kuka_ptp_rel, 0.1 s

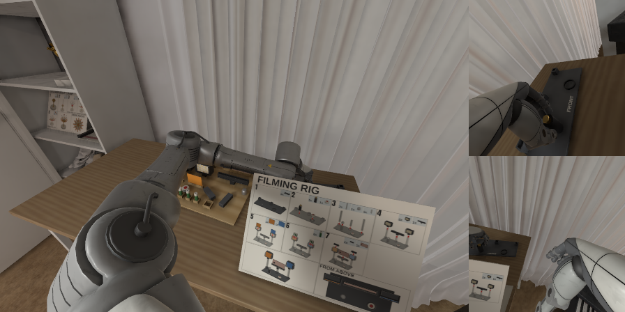R joints 69 57 -33 93 -100 83 -141, 649 -147 321, -10 28 -95, 98 21 -4, 104, tips 9 -10 133, 25 112 135, 7 113 135, -11 113 131. L joints 56 64 -67 109 44 -58 62, 697 279 60, 0 0 -100, -99 12 0, 29, tips 15 -28 134, 26 -74 135, 7 -73 135, -11 -43 71. Torso joints 667. Base. Head 46 33. Camera 123 70 586, 58 61 -55, 72 -69 0

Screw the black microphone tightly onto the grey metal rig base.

L: GRIP(21.0)
L: SET_thumb({thumb_x 0.9, thumb_y -2.3, thumb_z 0.0})
L: SET_index({index_x 0.1, index_y 3.8, index_z 0.2})
L: SET_middle({middle_x 0.0, middle_y 3.0, middle_z 0.0})
